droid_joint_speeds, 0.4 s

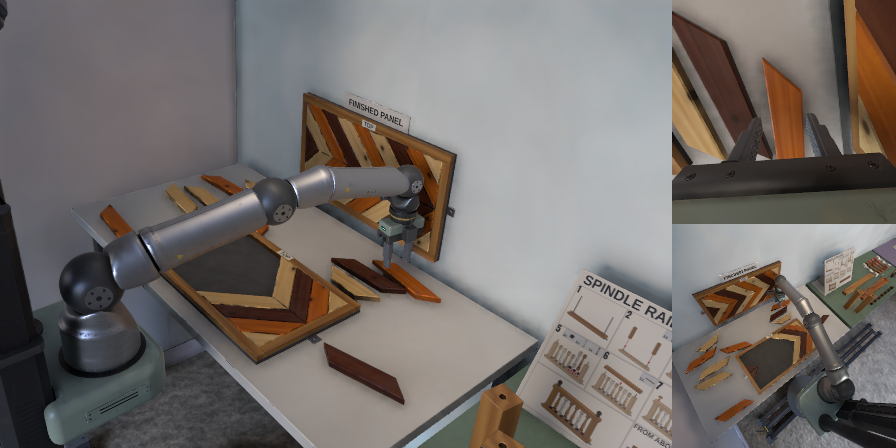R joints 14 70 8 31 -7 80 -89, 756 -146 42, 0 0 -100, 98 -18 0, 52. Torso joints 452. Base. Camera -319 -988 888, 62 62 -49, 73 -68 6

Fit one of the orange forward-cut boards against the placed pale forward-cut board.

[0.00, 0.08, 0.00, -0.15, 0.00, 0.08, -0.03, 0.53, 0.000, 0.000, 0.000, 0.000]
